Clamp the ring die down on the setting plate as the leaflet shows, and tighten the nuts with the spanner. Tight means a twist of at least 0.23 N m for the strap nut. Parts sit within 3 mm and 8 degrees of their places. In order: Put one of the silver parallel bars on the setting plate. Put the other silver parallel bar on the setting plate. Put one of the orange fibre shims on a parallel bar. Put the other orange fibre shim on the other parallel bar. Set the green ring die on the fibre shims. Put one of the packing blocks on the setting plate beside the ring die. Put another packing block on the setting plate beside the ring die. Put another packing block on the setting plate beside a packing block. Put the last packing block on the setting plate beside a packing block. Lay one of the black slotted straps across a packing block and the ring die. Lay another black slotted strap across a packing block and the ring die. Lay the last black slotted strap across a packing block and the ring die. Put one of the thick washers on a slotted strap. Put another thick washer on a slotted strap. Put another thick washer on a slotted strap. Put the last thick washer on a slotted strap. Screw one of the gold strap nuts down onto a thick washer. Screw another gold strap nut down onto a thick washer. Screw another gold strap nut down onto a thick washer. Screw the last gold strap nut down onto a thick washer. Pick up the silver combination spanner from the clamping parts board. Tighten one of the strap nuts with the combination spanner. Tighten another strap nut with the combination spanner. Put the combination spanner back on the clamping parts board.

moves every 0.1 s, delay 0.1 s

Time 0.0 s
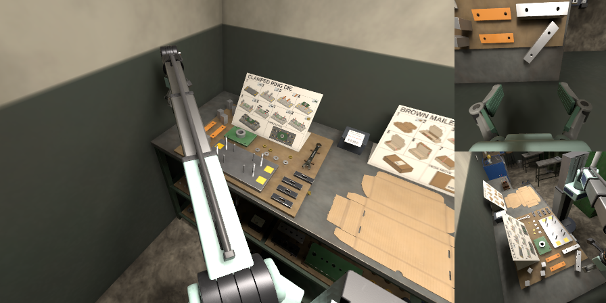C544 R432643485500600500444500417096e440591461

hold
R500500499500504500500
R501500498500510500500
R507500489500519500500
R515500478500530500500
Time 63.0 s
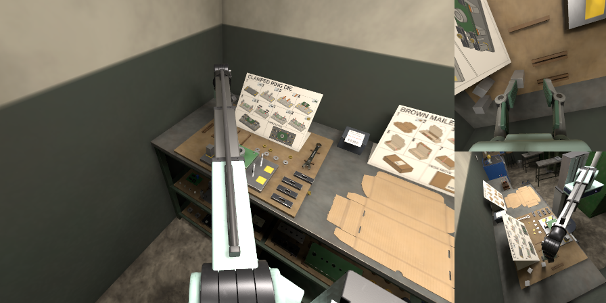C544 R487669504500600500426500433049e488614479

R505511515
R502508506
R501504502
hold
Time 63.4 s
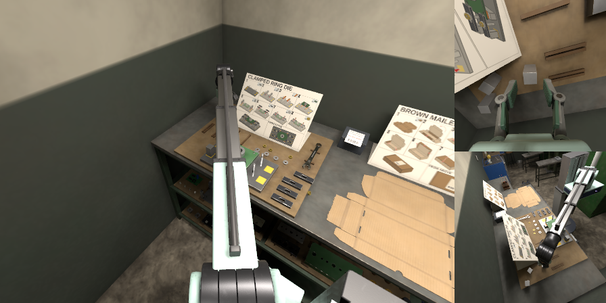C544 R489673511500600500426500432049e490617486

hold
hold
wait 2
R499507500499499500500
R498515500
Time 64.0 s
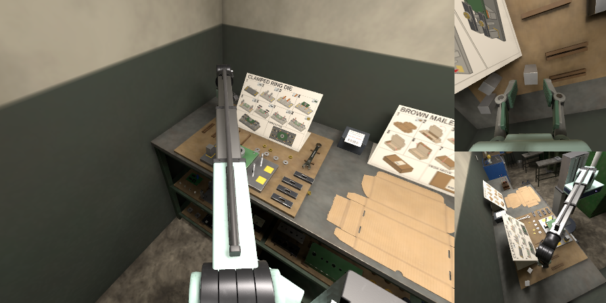C544 R489673512500600501426501432049e490617486

R498524500
R499527500500499500500
R500524500
R500518500
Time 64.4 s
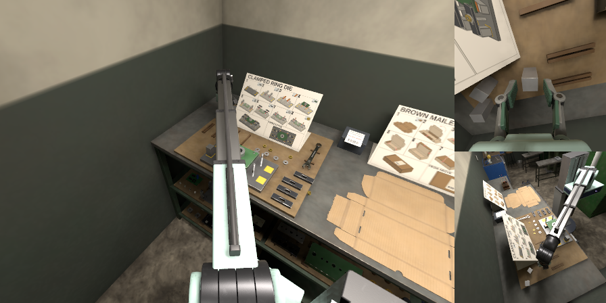C544 R489680512500600500427500432049e490623487

R500510500
hold
hold
R500501500500500500469
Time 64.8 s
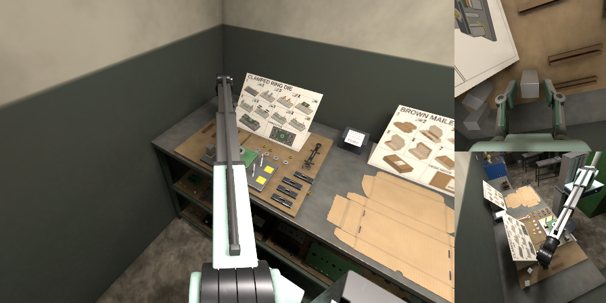C544 R489684512500600500427500431049e490627487

hold
hold
hold
hold
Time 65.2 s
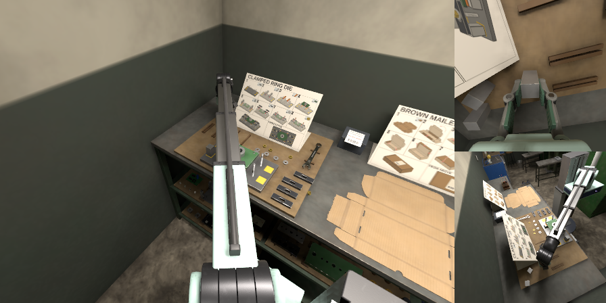C544 R489684512500600500427500431029e490627487

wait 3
R501490499
R503481494500499500500
R511473478
R520472460500498500500
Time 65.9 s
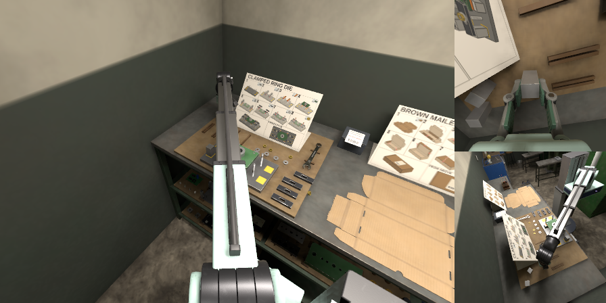C544 R495680516500600500427500432029e496624491

R528474447500497500500
R531478441
R532480439500497500500
R532481438500497500500
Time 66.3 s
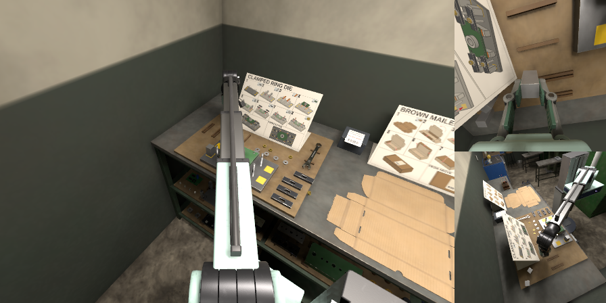C544 R498673494500600500430500429029e497618471

R532482438499497500500
R532482438499497500500
R532482438500497500500
R532482438500497500500
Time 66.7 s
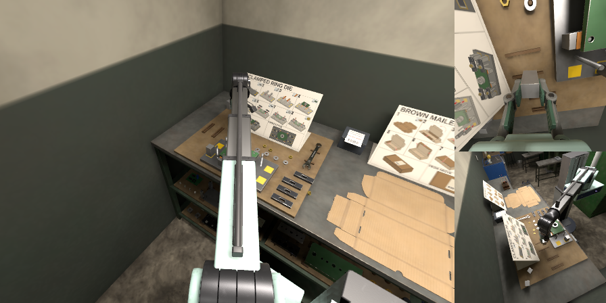C544 R515667478500600500431500428029e512612456

R532483438500497500500
R532483438500497500500
R532482438499497500500
R532482438499497500500
